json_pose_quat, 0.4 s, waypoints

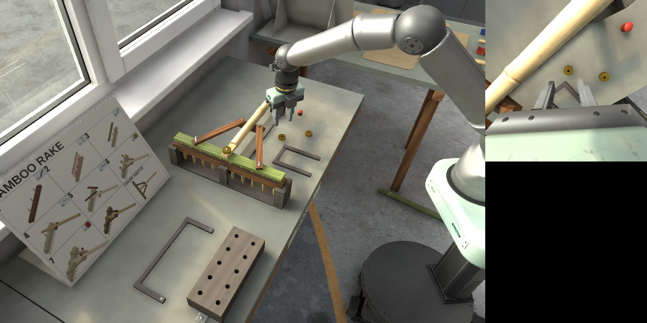R 536 -311 91, 0 0 -100, -92 -38 0, 40. Camera 743 625 878, -6 -69 -72, -100 8 0
{"arm": {"position": [0.536, -0.311, 0.091], "rotation": [0.002, -0.831, 0.556, -0.001], "gripper": 0.040}}

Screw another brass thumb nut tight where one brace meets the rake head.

{"arm": {"position": [0.532, -0.314, 0.035], "rotation": [0.002, -0.892, 0.452, -0.001]}}
